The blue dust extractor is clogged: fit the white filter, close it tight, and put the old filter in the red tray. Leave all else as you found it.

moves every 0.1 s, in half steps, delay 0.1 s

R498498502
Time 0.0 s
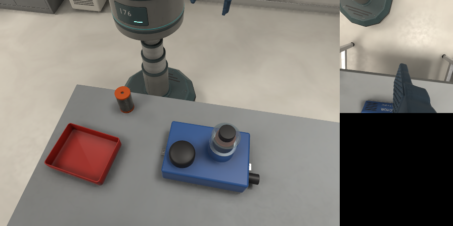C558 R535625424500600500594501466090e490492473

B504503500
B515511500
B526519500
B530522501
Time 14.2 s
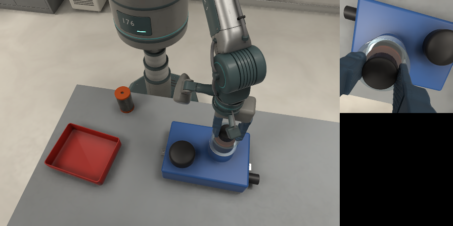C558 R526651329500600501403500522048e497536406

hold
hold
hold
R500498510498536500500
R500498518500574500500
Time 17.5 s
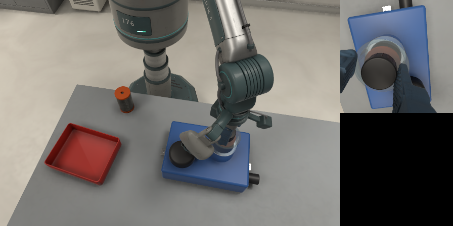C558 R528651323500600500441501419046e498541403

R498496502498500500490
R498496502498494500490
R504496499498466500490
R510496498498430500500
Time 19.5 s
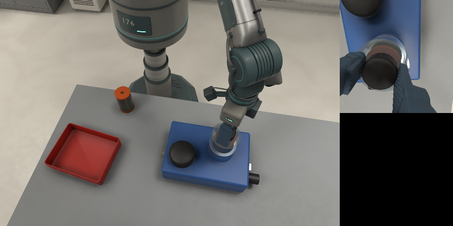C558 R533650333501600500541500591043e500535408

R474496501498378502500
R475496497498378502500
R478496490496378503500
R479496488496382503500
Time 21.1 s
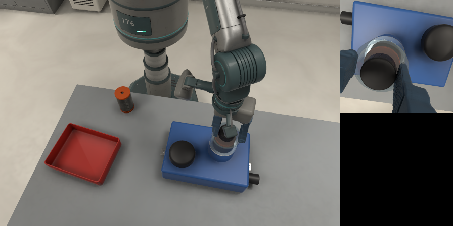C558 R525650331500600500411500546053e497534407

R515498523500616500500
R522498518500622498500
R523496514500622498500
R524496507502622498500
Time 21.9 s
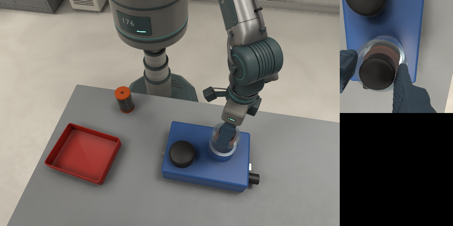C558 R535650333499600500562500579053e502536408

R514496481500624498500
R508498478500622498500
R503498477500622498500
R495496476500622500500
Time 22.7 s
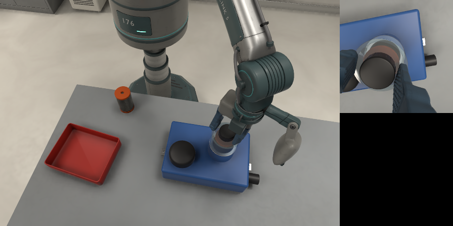C558 R535650323500600500563500423053e501544403

R474496493500622498500
R471496498500622500500
R474496503500620502500
R480496510500608500500
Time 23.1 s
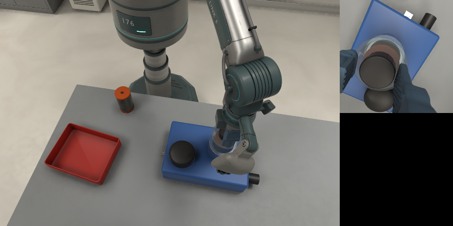C558 R529650322500600501480501402053e499544402

R485496515498590500460
R491496514500554500460
R497496507500520502460
R498496502500502502460
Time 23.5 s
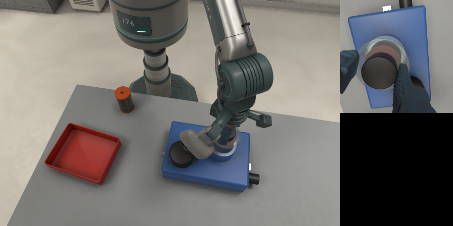C558 R528650324500600500440500420044e498541403

R498498502500498500490
R498498502500498500490
R500498502500494500490
R506498499500464500500
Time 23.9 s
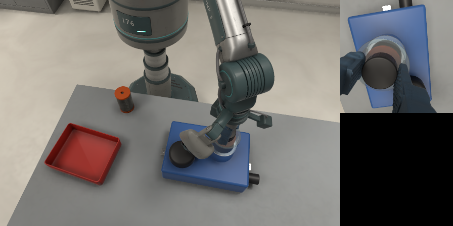C558 R528650324500600500442500419043e498541403

R512496498500430500500
R516496499500402500500
R521496502500386500500
R522496506500378498500
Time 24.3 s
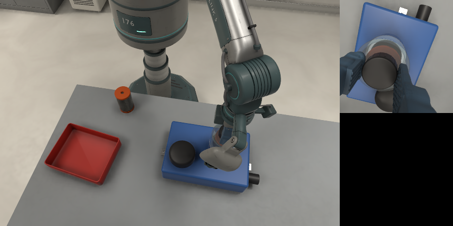C558 R531650322499600500503500400043e500543403

R521496512500378498500
R518498517500378498500
R515498522500378498500
R511498524500378500500
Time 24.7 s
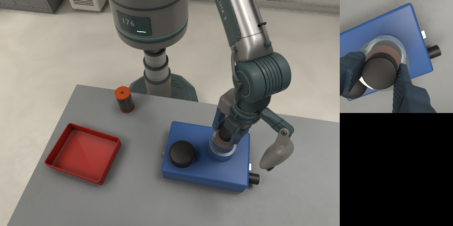C558 R535650324500600500580500440043e502543404

R506498527500378500500
R500498529500378500500
R495498527502378500500
R489498527502378502500
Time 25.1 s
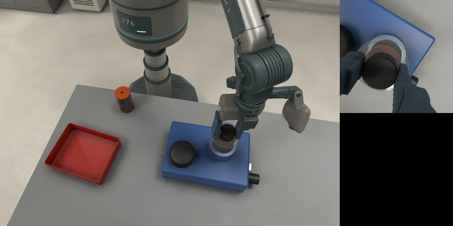C558 R536650329500600499597500525043e502538406

R485498526502378502500
R480498520500378502500
R477498517500378502500
R474498511501380504500
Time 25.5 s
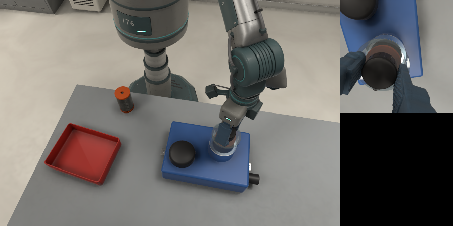C558 R533650333501600500540500591043e500534408

R473498508499380504500
R474498501499378504500
R474498495498378502500
R476498491498378502500
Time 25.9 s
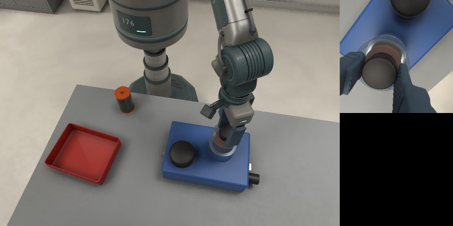C558 R529650333501600501454500589043e498534407

R479498486496380503500
R485498485496392503500
R489498486496412501510
R494498491496448501500
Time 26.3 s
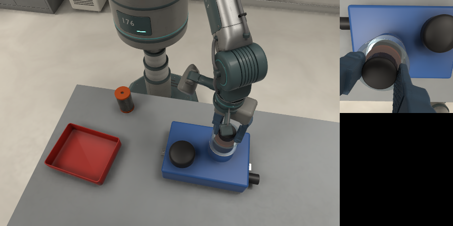C558 R526650330500600501405500531043e497535406

hold
R498498500498498500500
hold
hold
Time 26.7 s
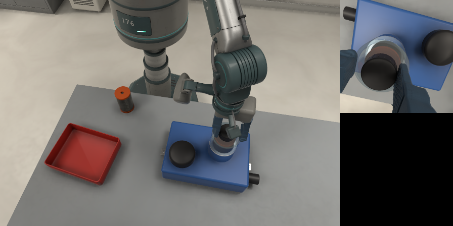C558 R526650329500600501403500522053e497536406

hold
hold
R498496511500536500500
R498496519500574500500
R505496524500602498500
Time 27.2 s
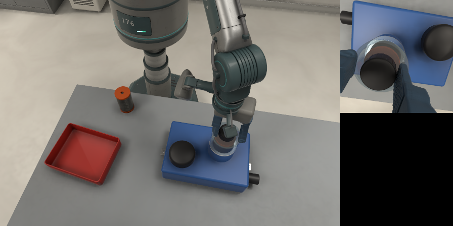C558 R525650331500600500411500547053e497534407

R515496523500614498500
R522496518500622500500
R525496513500622500500
R524498507500622500500
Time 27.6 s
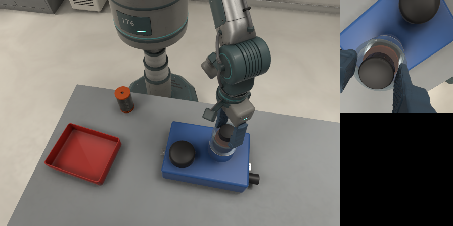C558 R530650334500600500477500597053e499533408

R523498502500622498500
R524496495500624498500
R523496491502624498500
R520498486502622498500
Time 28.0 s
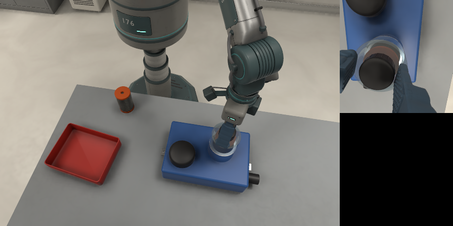C558 R534650333500600500553500585053e501534408

R513498481500622498500
R508496478498622500500
R503496477500622500500
R498496478500622498500
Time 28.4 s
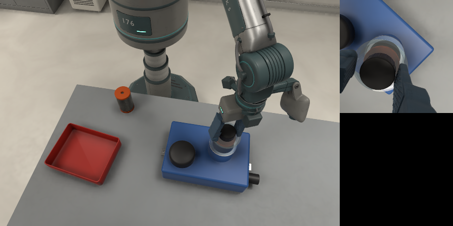C558 R537650329499600500599501512053e503539406

R491498477498622498500
R486496480498622500500
R482496483500622500500
R477498488500622500500
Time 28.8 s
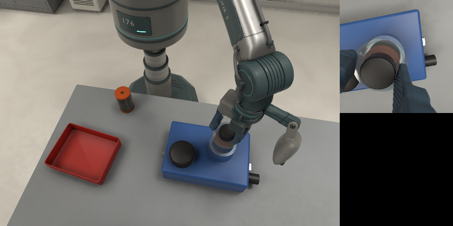C558 R535650323500600501563500423053e501544403

R474498493498622500500
R473496497498622500500
R474494503500620500500
R478496511500608500500
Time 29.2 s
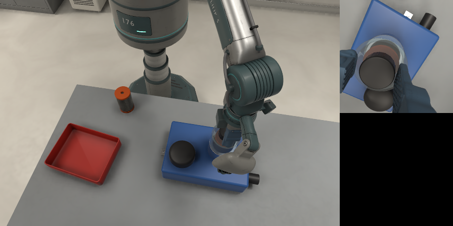C558 R530650322500600500491500400053e499544402

R485498515500590500460
R493498514500554500460
R497496507500520500460
R498496502500502500460
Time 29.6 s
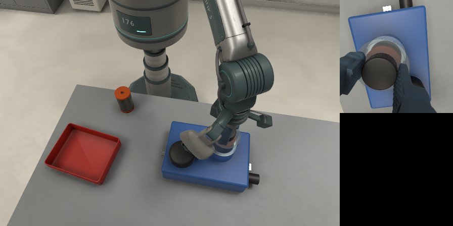C558 R528650324500600500441500420043e498541403

R498496502500492500490
R504496499500464500490
R510496498500432500490
R514496499498406500500
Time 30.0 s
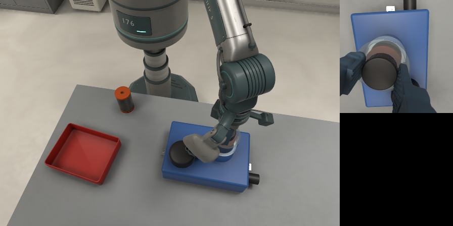C558 R529650323500600500462500407043e498542403

R518496500498392500500
R520496506498384500500
R518496511498382500500
R517496515498382500500
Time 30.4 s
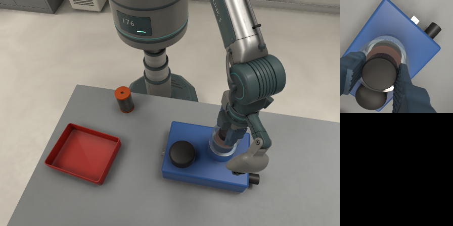C558 R533650323500600500542501409043e501543403

R514496518500384500500
R511496522500384498500
R507496523500384498500
R503496526500384500500
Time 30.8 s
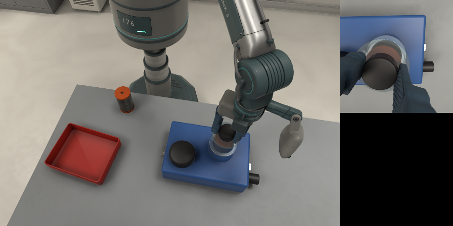C558 R536650326500600500593500462043e502542404

R497496527500384500500
R493496526500382500500
R489496525502382500500
R484496522502384502500
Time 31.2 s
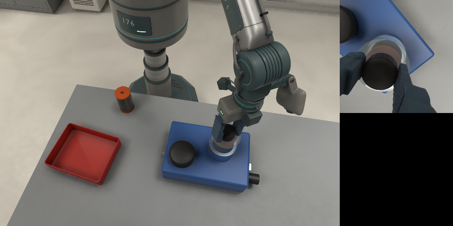C558 R536650331500600499584500555043e502537407

R481496518500384502500
R478496515500384502500
R475496509500384502500
R475496505500384502500
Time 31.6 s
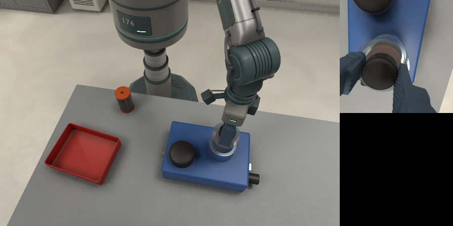C558 R532650333501600500514500599043e500534408

R476496501499384504500
R476494495498384502500
R478492492498384502500
R481490487498384502500
